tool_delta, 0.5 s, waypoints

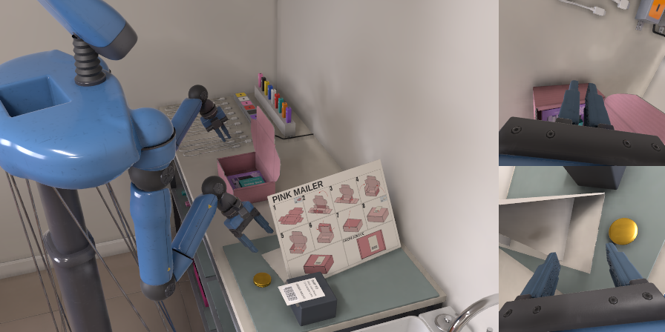R 11 1121 1323, 62 77 -15, -61 35 -71, 70. L -120 1105 1942, 42 90 13, 86 -44 26, 13. Base. Camera 1238, -1 54 84, 100 2 0

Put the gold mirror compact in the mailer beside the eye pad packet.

R532569545480512460501 L500500500 B500500500
